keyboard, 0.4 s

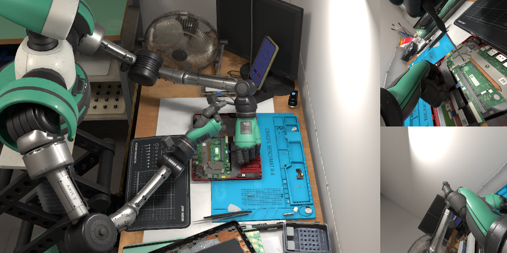R -5 1014 1206, 7 -36 93, 98 -16 -14, 0, tips 54 100 77, 23 46 56, 5 45 53, -12 42 46, -29 40 44. L 86 1236 1175, -1 100 1, 3 -1 100, 1, tips 18 -35 106, 18 -59 108, 7 -43 74, -10 -40 65, -21 -39 59. Base. Camera 1246, -4 68 73, 100 6 0

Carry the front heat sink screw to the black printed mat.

R> d27 s12 e35 L> z2
